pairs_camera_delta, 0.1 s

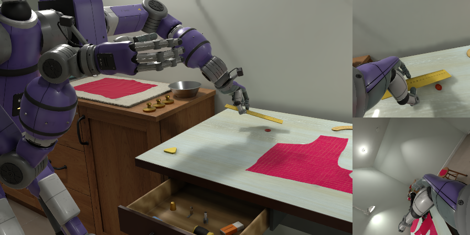R -25 -153 807, 88 -31 35, 44 31 -84, 96, tips 15 -12 123, 21 106 124, 4 106 125, -13 107 122. L 252 -18 1446, 38 91 16, -40 32 -86, 18, tips 19 -22 107, 17 -66 108, 6 -44 67, -10 -41 59. Camera 524, -5 -94 -33

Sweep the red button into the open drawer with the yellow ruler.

R: position x=+0 y=+0 z=+0 | L: position x=+22 y=+5 z=+21 rotation rx=+0.0 ry=+8.8 rz=+2.0 grip=-15 thumb thumb_x=-1 thumb_y=-3 thumb_z=-2 index index_x=+1 index_y=+5 index_z=-2 middle middle_x=+0 middle_y=+0 middle_z=-1 ring ring_x=+0 ring_y=-1 ring_z=+0
